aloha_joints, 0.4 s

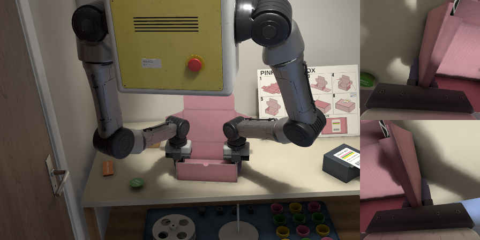R joints 12 20 -60 81 22 -71 49, 326 -110 32, 1 0 -100, 6 -100 0, 9. L joints -6 2 -24 83 -1 -77 28, 312 109 33, 0 1 -100, 6 -100 -1, 10. Torso joints 651. Base. Camera -1072 -281 1028, 85 23 -48, 22 -97 -7
[-0.101, 0.039, -0.423, 1.442, -0.014, -1.336, 0.485, 0.10, 0.215, 0.352, -1.044, 1.409, 0.380, -1.232, 0.854, 0.10, 0.651, 0.000, 0.000, 0.000]

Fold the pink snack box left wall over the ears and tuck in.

[-0.085, 0.032, -0.422, 1.367, -0.015, -1.285, 0.484, 0.09, 0.214, 0.347, -1.045, 1.390, 0.382, -1.220, 0.852, 0.09, 0.648, 0.000, 0.000, 0.000]
